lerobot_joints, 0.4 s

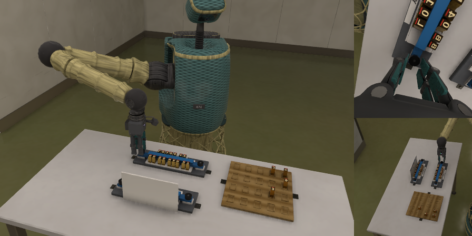R joints 139 64 45 134 105 77 -19, 518 -288 937, 0 1 -100, 98 -19 0, 31. Torso joints 542. Base. Camera 1622 -180 1703, -87 4 -49, 3 100 2
{"j1.pos": 139.2, "j2.pos": 64.4, "j3.pos": 45.1, "j4.pos": 134.0, "j5.pos": 104.8, "j6.pos": 77.3, "j7.pos": -19.1, "grip.pos": 28, "t1.pos": 542.3, "forward.pos": 0.0, "left.pos": 0.0, "turn_left.pos": 0.0}

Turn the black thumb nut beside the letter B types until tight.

{"j1.pos": 135.8, "j2.pos": 64.3, "j3.pos": 48.7, "j4.pos": 132.9, "j5.pos": 104.1, "j6.pos": 78.6, "j7.pos": -66.0, "grip.pos": 28, "t1.pos": 542.4, "forward.pos": 0.1, "left.pos": 0.0, "turn_left.pos": 0.0}
